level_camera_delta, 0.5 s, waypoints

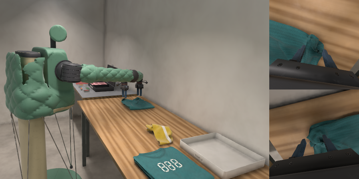R 79 570 2196, 5 99 -9, 43 -10 -90, 57. L -84 569 2092, 4 99 -10, -43 11 90, 58. Base. Camera 644, 1 23 97, 100 -5 0

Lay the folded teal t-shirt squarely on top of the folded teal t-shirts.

R503515502 L502526493500500500500 B500500500
